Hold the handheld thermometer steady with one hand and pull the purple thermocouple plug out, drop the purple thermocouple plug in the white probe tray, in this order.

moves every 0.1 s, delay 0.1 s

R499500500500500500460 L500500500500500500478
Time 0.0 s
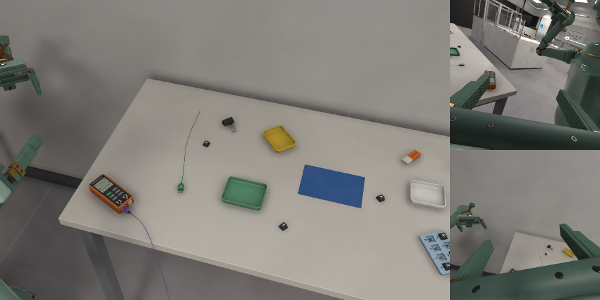C547 R406659403521507597590459483110e420718325 L363711492550507414414489449110e286751513

R503505503498498500460 L504500497502499501500
R509513507494496500460 L510500493504499503500
R515521512491494500460 L517500488507498505500
R519528515488491500460 L522502485510497507500
R521533516486490501487 L525504484511496507500
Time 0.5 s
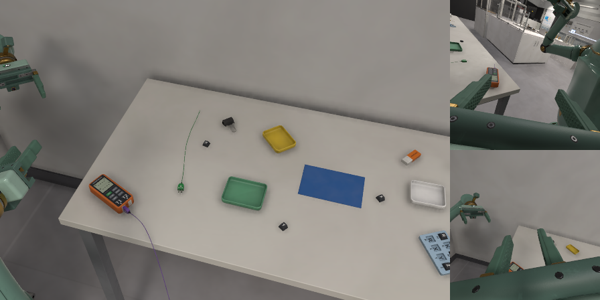C547 R411665407514517598590458494030e420720325 L369711489551517416416488447090e288749516

R521535516486490501500 L526505483511496507500
R519536515486490500500e500503503 L525506483511496508500
R518536514486490500500e501500504 L525508484511495508500
R518536513486491500500e502496504 L525510485511495507500
R518537513486491500500e503494505 L524510485511496507500
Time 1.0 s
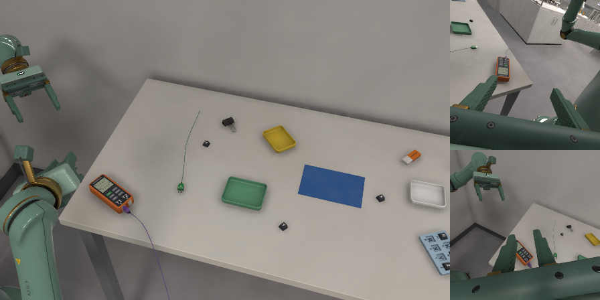C547 R422685415496541591589461522028e419723326 L382715479552540425421488439088e295736527

R517536512486491500500e504492506 L523511485511496507500e519459520
R516535511486491500500e504491508 L522513487511496507500e522464515
R515535510487491500500 L521514488510496507500e531481509
R515537510486491500500 L521515488510496507500e541498503
R517538510486490500500 L523516487511496507500
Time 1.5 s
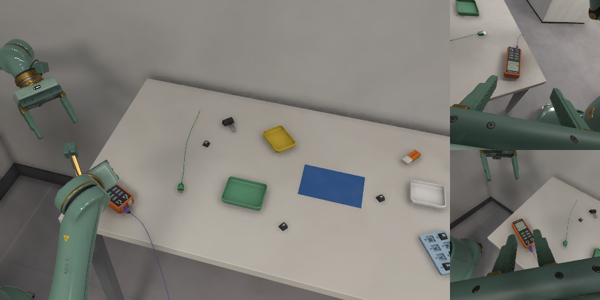C547 R431705421480562576584470546028e421719330 L394722472549561438426491433088e307719536

R517538510486490500500 L522517487511496507500
R515538509486491500500 L521517486511496508500
R515538509486491500500 L520518486511496508500
R515539509486490500500 L520519487511496508500
R515539509486490500500 L519520488511496508500
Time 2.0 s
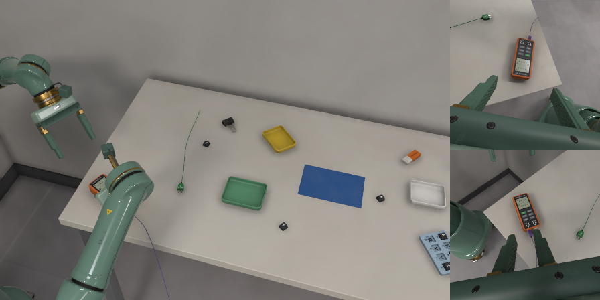C547 R440726426467579552573486567028e424712340 L406732465543578455432495427088e332721533

R513534507487491500500 L517518490511496507500
R510526505489494499500 L512514492509497505500
R506517503493496499500 L507509494505499503500
L503504497502500501500
R500501500
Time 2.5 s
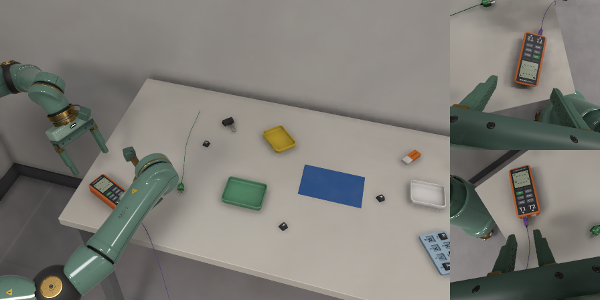C547 R446741429461586532564500577028e424706355 L413740460536588469435500424088e348720527

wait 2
L499499500
hold
R499499500 L499498500
hold
L499499500
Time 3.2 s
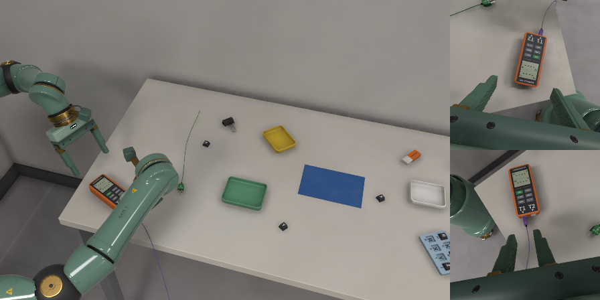C547 R446741429462587532564500577028e424706355 L413740460536588469436500424088e348720527

hold
hold
R498504502 L501506496
R496509503 L503514493
R494514504 L506521490
R494516505 L508525488500500500490
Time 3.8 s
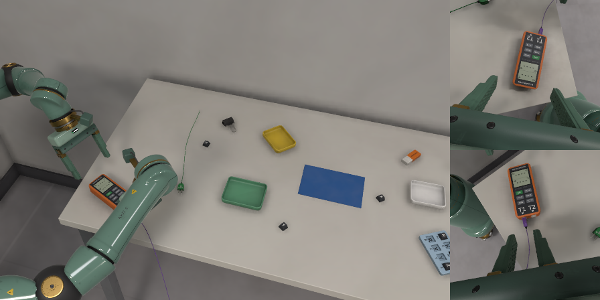C547 R445743430461587532564500577028e424707355 L414744458536588469436500424088e349721526

R493517505 L508527488
R492516505500501499494 L509526489500500500494
R493512504 L507520492
R496507503 L504513495
R498503502 L502506498
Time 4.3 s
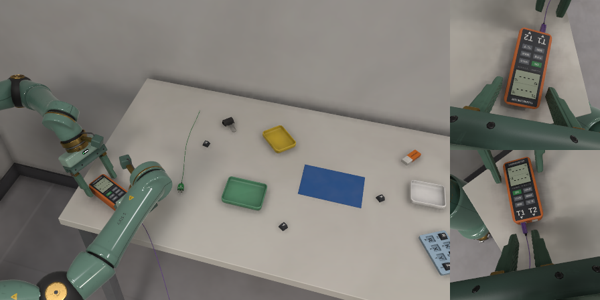C547 R442752433462587532565500576022e423713355 L418756453536588469436499424072e352728521

hold
hold
L499499500501501500472
hold
L500500499500500500500
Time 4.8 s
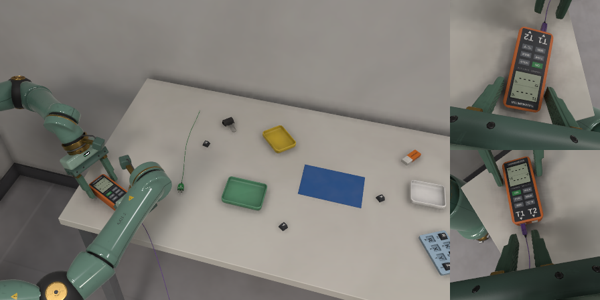C547 R441752433462587532565500576022e423713356 L419757453536588469435500424056e352729521

hold
hold
L499500500
hold
hold
hold
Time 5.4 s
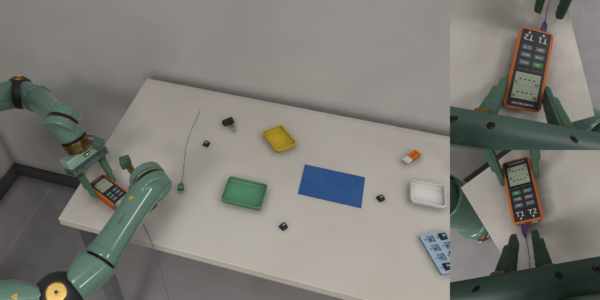C547 R441752433462587532565500576022e423713356 L419757453536588469435500424056e352729521

hold
hold
R495508502e498509503
R492515504500499501500
R492514505
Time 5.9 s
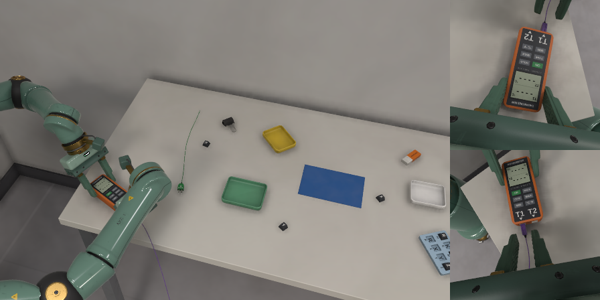C547 R441753433462587532565500576022e422715356 L419757453536588469435500424056e352729521

R495510504
R497505502
hold
hold
R500500499500500500478
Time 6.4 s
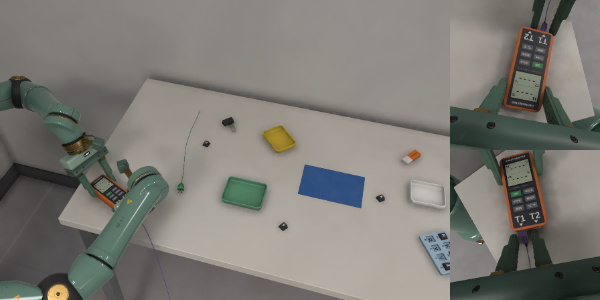C547 R438758435461587532564500577022e421718357 L419757453536588469435500424056e352729521

hold
hold
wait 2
R501499498
R503499497
R506499495
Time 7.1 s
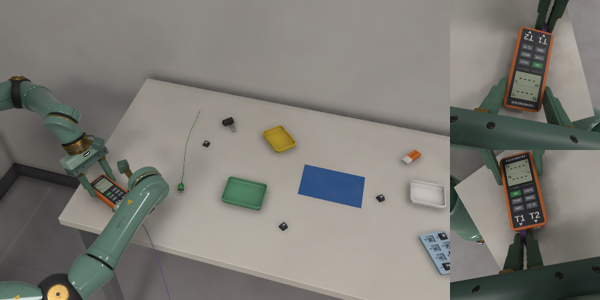C547 R439758435461586532564500577007e421718357 L419757453536588469435500424056e352729521

R508499493
R510499491
R510499491
R506499495
hold
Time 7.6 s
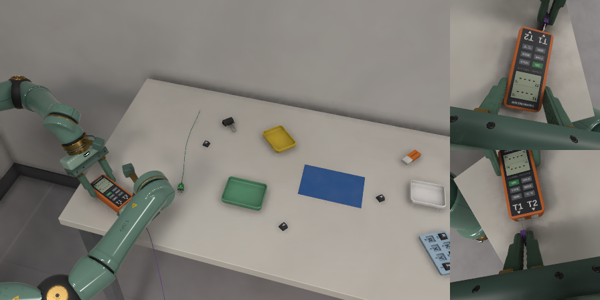C547 R443758432461586532564500577007e422717356 L419757453536588469435500424056e352729521

hold
hold
hold
hold
hold
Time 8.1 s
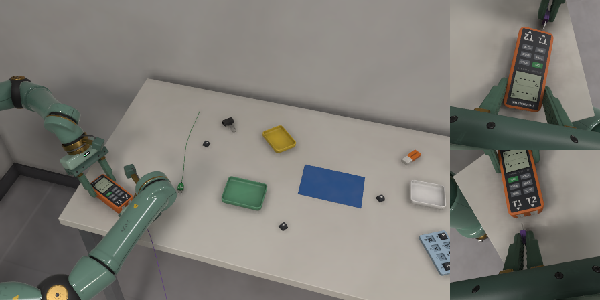C547 R443758431461587532564500577007e422716356 L419757453536588469435500424056e352729521

hold
hold
hold
hold
hold
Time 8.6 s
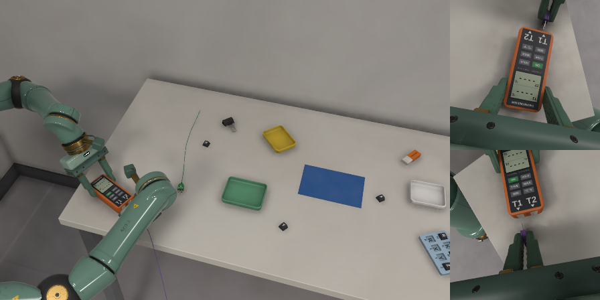C547 R443758431461587532564500577007e422716356 L419757453536588469435500424056e352729521

hold
R501487498 L500500500500500500530
R502474497500501500500
R502469498500507500500
R501471500500514500500 L498497500
R500474501500517500500 L495488503
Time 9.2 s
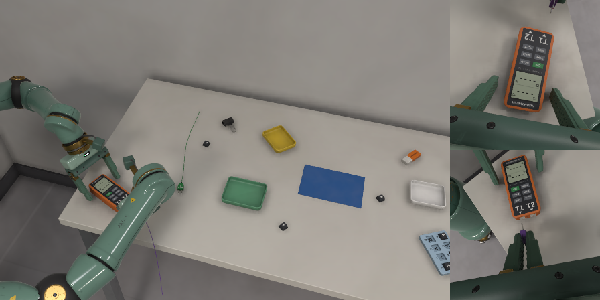C547 R444748431464587535569500572007e423712354 L419758453536588469435500424086e352729521

R499475501500518500500 L491478507
R497475502500518500500 L486468512
R497474503500518500500e500500493 L482463518
R496474503499518500500e500500496 L480464525
R496475503499518500500 L480468530499500500500
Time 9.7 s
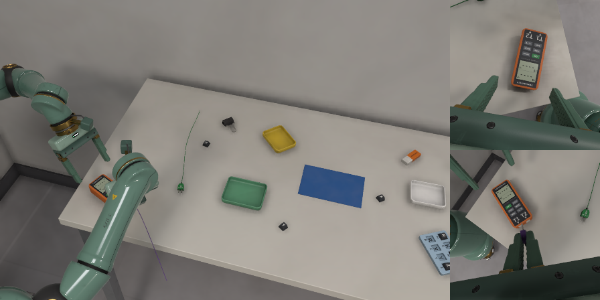C547 R443735432477587544589500545007e424711348 L412743459536588470435500424086e348722526

R496476503500518500500 L480472534
R496475502500518500500 L480475536
R496475502500518499500 L479476537
R496475502500518499500 L479476537
R495476503500518500500 L479476537
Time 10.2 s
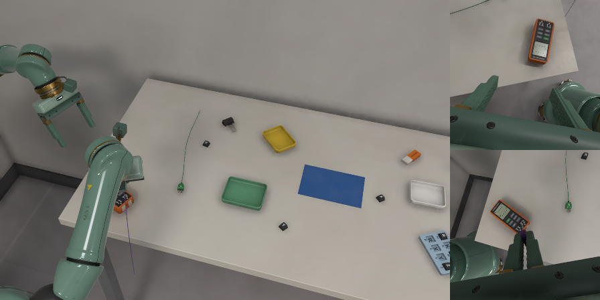C547 R442721433494587549599500513007e424708347 L402730478536588469435500424086e332713535

R494476503500518500500 L480477536
R494475502499518500500 L484481530500500500500
R494476502499517500500 L488486522
R493477502500517500500 L494492511
R492476502500518500500 L498497504
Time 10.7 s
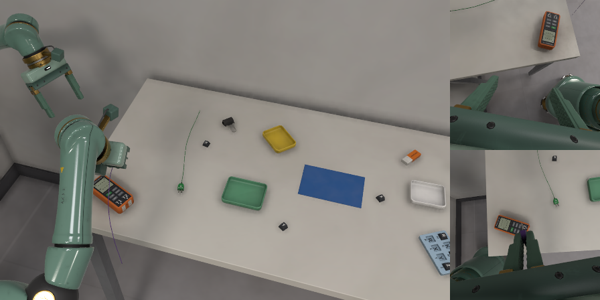C547 R439709435509587548598500480007e425701349 L394720494536588469435500424086e316705538

R491476502500518499500
R490477503500518499500
R488479504499518500500
R487480503499518500500e495470508
R486481503500518500500e493465506
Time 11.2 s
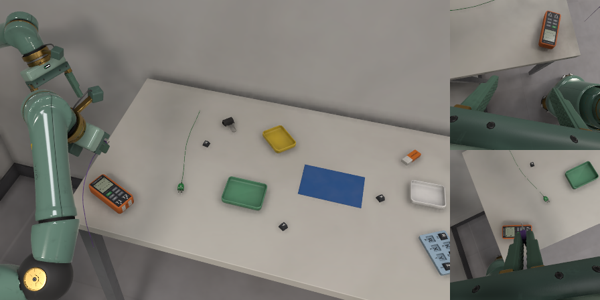C547 R434697437525588541586500448007e424690354 L394720494536588469435500424086e316704538

R486481502500517500500e492468506
R488484502500514500500e492474507
R492489502500510500500e494483506
R496494500500505500500e496489503
Re499497500
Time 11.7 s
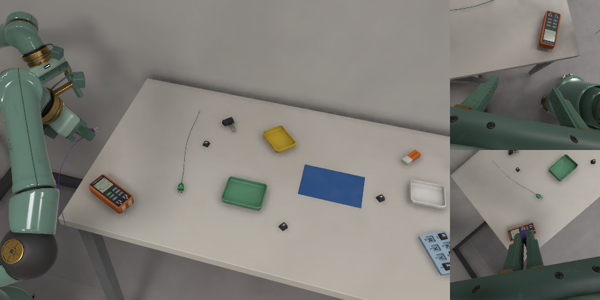C547 R428689438535588534570500428007e420675357 L394720494536588469435500424086e316704538

hold
R499500500500500500500
hold
hold
hold
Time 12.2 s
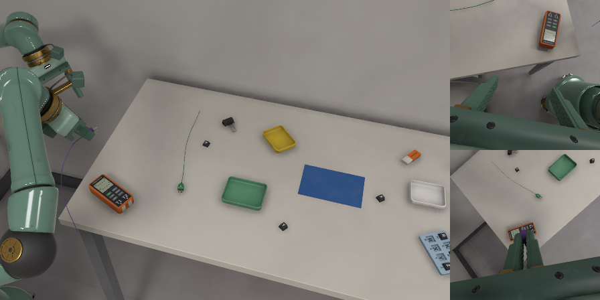C547 R428689438535588533569500428007e420674357 L394720494536588469435500424086e316704538

hold
hold
B501498501
B502496502
L500500499 B503493504
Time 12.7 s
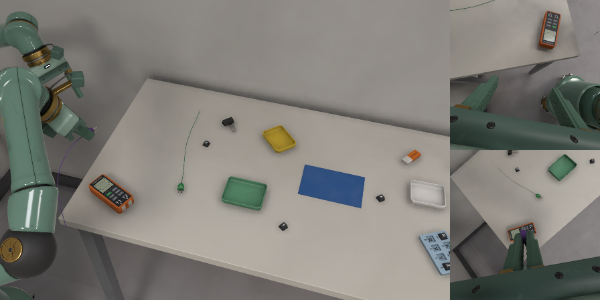C547 R428689438535588533570500428007e420674357 L394720494536588469435500424086e316704538

B504491505
B506488507
B507485508
B508482510
B510480511
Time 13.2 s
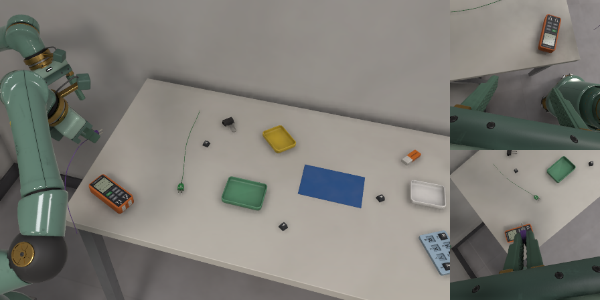C547 R432689436534588534571500430007e425674355 L397720491537588470437500422086e317704534

B511477513
B512475514
B513472515
B514470516
B516468518
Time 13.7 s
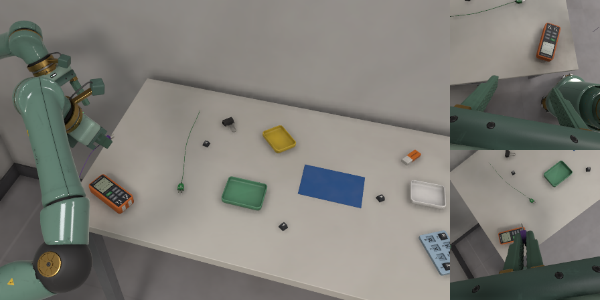C547 R439689432532588536575500434007e436674351 L401720485538588472441500419086e319704524

B517465519
B518463520
B519462521
B520460522
B520458523
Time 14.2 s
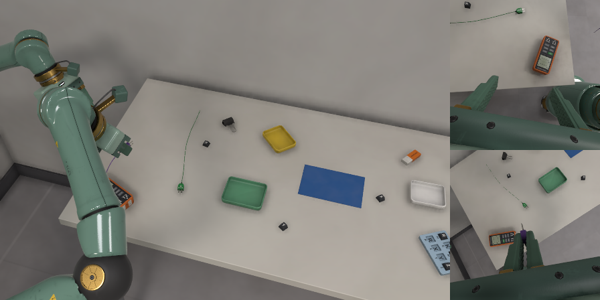C547 R451689426529588538580500439007e453674346 L409720477540588475447500415086e324704510

B521456524
B522455525
B523454526
B524452527
B525450527
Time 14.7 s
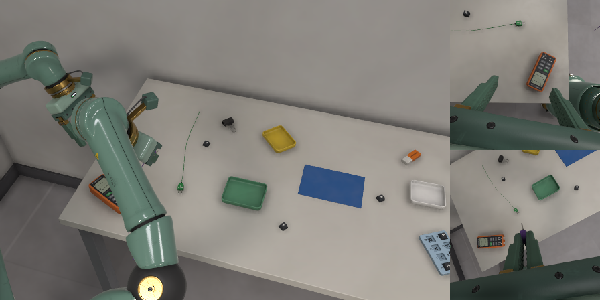C547 R466689421526588541585500447007e475674341 L419720467543588479456500410086e332704493

B525449528
B525449528
B526448529
B526448529
B526448529
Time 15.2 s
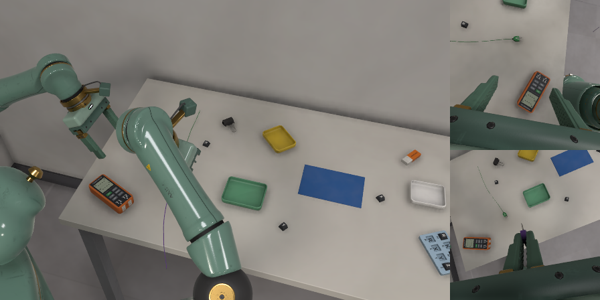C547 R483689417521588543590500456007e501674338 L433720458544588484465500406086e342704474

B526447529
B526447530
B527447530
B527446529
B526446529
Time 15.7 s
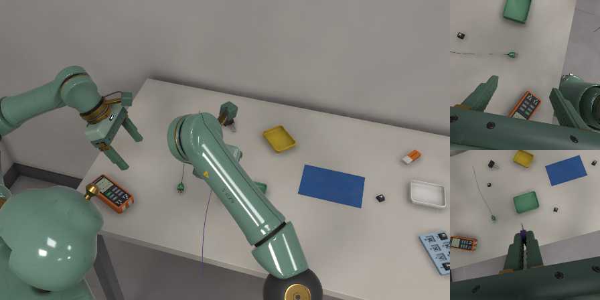C547 R502689414516588545594500466007e528674338 L447720449546588489476500403086e355704456

B526447529
B526449529
B525449529
B525449528
B525450527
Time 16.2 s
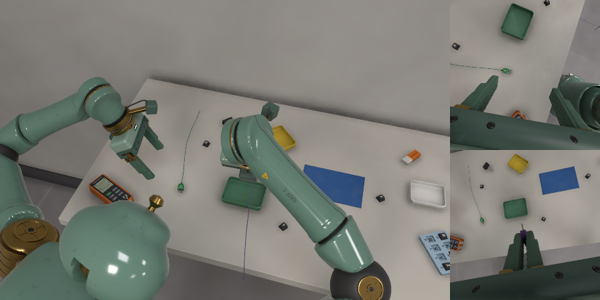C547 R520689414511588547597500477007e555674341 L462720443547588494486500401086e370704439

B524451527
B523452526
B523454526
B522455525
B521457524
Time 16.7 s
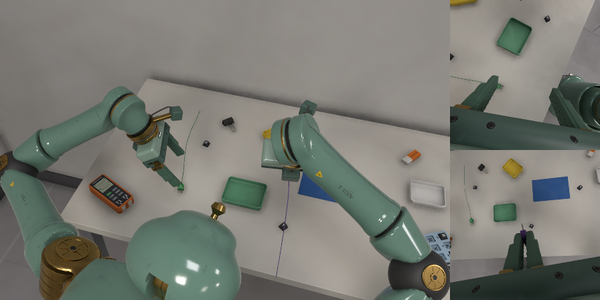C547 R537689415507588548599500487007e579674346 L476720438547588498496500400086e386704425

B520459523
B520460522
B519461521
B517464519
B516466519
